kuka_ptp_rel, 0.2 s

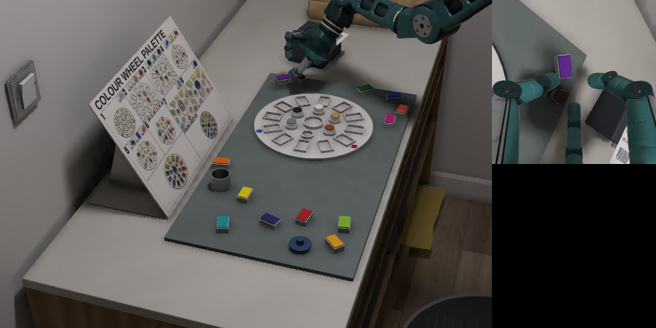R joints 32 36 54 36 -80 37, 632 -253 70, 58 -27 -77, -1 -95 32, 41, tips 0 -29 153, 25 14 152, -25 14 152. Torso joints 776. Base. Camera 104 1583 1121, 28 -76 -58, -94 -33 -3

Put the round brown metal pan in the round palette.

PTP_REL {A1 0.87, A2 0.72, A3 -3.79, A4 0.46, A5 1.93, A6 -2.56}
GRIP(41.4)
